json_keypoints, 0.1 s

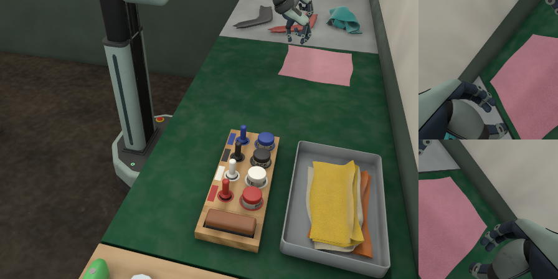R 610 -107 135, 1 -1 -100, 100 1 1, 28, tips 13 19 105, 20 60 105, 5 60 105, -8 34 55. L 608 80 134, 1 0 -100, -100 -2 -1, 28, tips 13 -19 104, 20 -60 105, 5 -59 106, -8 -34 55. Base. Camera 624 -1285 681, -20 72 -66, 97 26 -1
{"right": {"points": [608.6, -106.5, 255.4, 586.2, -107.6, 135.1, 634.5, -106.9, 135.8], "thumb": [12.7, 18.9, 104.5], "index": [19.6, 59.9, 105.1], "middle": [5.3, 59.6, 105.4], "ring": [-8.4, 34.1, 55.5]}, "left": {"points": [606.5, 79.7, 254.0, 584.1, 79.2, 133.6, 632.3, 80.3, 134.3], "thumb": [12.5, -18.7, 104.4], "index": [19.7, -59.5, 105.2], "middle": [5.4, -59.4, 105.5], "ring": [-8.3, -33.7, 55.3]}, "base": [0.0, 0.0, 0.000]}

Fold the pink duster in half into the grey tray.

{"right": {"points": [608.6, -107.9, 255.3, 586.0, -108.6, 135.0, 634.7, -107.9, 135.7], "thumb": [13.0, 18.9, 105.1], "index": [19.5, 59.5, 105.3], "ring": [-8.3, 34.2, 55.5]}, "left": {"points": [606.5, 78.3, 254.1, 584.0, 78.1, 133.7, 632.4, 79.3, 134.4], "thumb": [12.4, -18.5, 104.4], "index": [19.7, -59.6, 105.9], "middle": [5.5, -59.8, 104.9]}, "base": [-1.8, 13.6, 0.000]}
